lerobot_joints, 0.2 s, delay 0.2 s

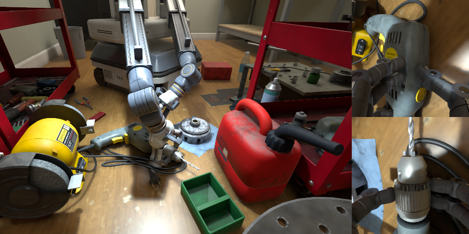R joints 42 66 264 21 -77 47, 545 -500 29, 12 37 -92, -8 -92 -38, 36, tips 0 -24 131, 12 29 130, -12 29 131. L joints -47 65 271 53 -59 -80, 403 -447 71, -32 -65 -69, 5 71 -70, 13, tips 0 16 145, 12 -14 146, -12 -14 146. Torso joints 18. Camera 814 -897 467, -47 72 -52, 83 56 3
{"right_j1.pos": 42.1, "right_j2.pos": 66.4, "right_j3.pos": 264.3, "right_j4.pos": 21.5, "right_j5.pos": -77.0, "right_j6.pos": 46.8, "right_grip.pos": 29, "right_thumb_x.pos": 0.0, "right_thumb_y.pos": -24.4, "right_thumb_z.pos": 130.7, "right_index_x.pos": 11.5, "right_index_y.pos": 29.4, "right_index_z.pos": 129.8, "right_middle_x.pos": -11.5, "right_middle_y.pos": 28.7, "right_middle_z.pos": 131.1, "left_j1.pos": -46.7, "left_j2.pos": 65.3, "left_j3.pos": 271.4, "left_j4.pos": 52.8, "left_j5.pos": -58.6, "left_j6.pos": -79.8, "left_grip.pos": 10, "left_thumb_x.pos": 0.0, "left_thumb_y.pos": 15.6, "left_thumb_z.pos": 145.5, "left_index_x.pos": 11.5, "left_index_y.pos": -14.3, "left_index_z.pos": 146.4, "left_middle_x.pos": -11.5, "left_middle_y.pos": -14.3, "left_middle_z.pos": 146.5, "t1.pos": 18.3}

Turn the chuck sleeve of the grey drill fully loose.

{"right_j1.pos": 42.5, "right_j2.pos": 66.2, "right_j3.pos": 269.4, "right_j4.pos": 22.6, "right_j5.pos": -78.2, "right_j6.pos": 46.2, "right_grip.pos": 17, "right_thumb_x.pos": 0.0, "right_thumb_y.pos": -20.4, "right_thumb_z.pos": 129.6, "right_index_x.pos": 11.5, "right_index_y.pos": 26.4, "right_index_z.pos": 129.7, "right_middle_x.pos": -11.5, "right_middle_y.pos": 24.7, "right_middle_z.pos": 131.1, "left_j1.pos": -46.7, "left_j2.pos": 65.1, "left_j3.pos": 272.8, "left_j4.pos": 52.2, "left_j5.pos": -58.8, "left_j6.pos": -79.2, "left_grip.pos": 0, "left_thumb_x.pos": 0.0, "left_thumb_y.pos": 15.3, "left_thumb_z.pos": 145.4, "left_index_x.pos": 11.5, "left_index_y.pos": -14.6, "left_index_z.pos": 146.5, "left_middle_x.pos": -11.5, "left_middle_y.pos": 2.7, "left_middle_z.pos": 139.8, "t1.pos": 17.9}
